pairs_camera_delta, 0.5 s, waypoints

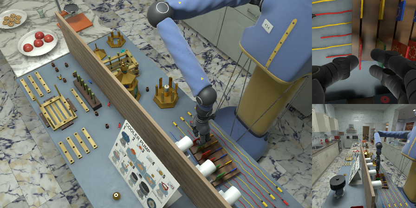R 230 178 1407, 4 59 80, 46 70 -54, 18, tips 0 -21 177, 15 20 178, -15 20 178. Base. Camera 2202, 0 -56 -83

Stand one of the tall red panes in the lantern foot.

position x=-2 y=+12 z=+25 rotation rx=-0.3 ry=-0.1 rz=+0.7 grip=-1 thumb thumb_x=+0 thumb_y=+0 thumb_z=+0 index index_x=+0 index_y=+0 index_z=+0 middle middle_x=+0 middle_y=+0 middle_z=+0 | base forward=+0 left=+0 turn_left=+0.0
